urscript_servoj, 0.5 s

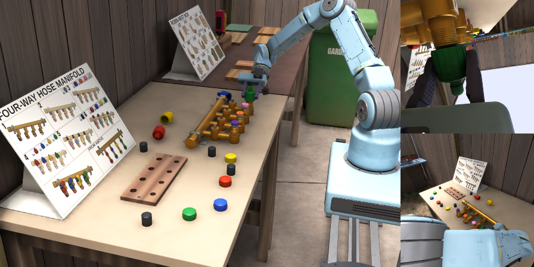R joints 65 51 37 96 -7 88 -157, 473 -205 78, 1 83 -56, -100 1 0, 37. Torso joints 493. Camera 204 1311 662, 27 -86 -44, -95 -30 0
servoj([1.1337, 0.8909, 0.6424, 1.6706, -0.1251, 1.5272, -2.7332])
rq_move(125)
set_torso([0.493])

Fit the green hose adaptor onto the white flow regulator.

servoj([1.1298, 0.9062, 0.6384, 1.6702, -0.1263, 1.5140, -2.7350])
rq_move(159)
